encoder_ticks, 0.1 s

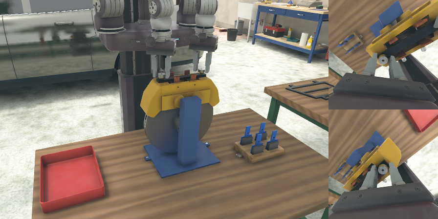R joints -20 12 35 106 0 26 -127, 373 -77 1067, 1 1 -100, -55 -83 -1, 35. L joints -18 16 27 112 0 25 154, 372 87 1069, 1 0 -100, -70 -72 -1, 35. Torso joints 855. Base. Camera 1196 -398 1377, -82 33 -46, 37 93 1
1824,2189,2444,3250,2050,2349,606,35,1841,2233,2355,3318,2044,2328,3804,35,855,0,0,2048

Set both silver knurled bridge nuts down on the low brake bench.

1824,2189,2444,3250,2049,2349,919,36,1843,2234,2357,3315,2051,2328,3484,35,855,0,0,2048
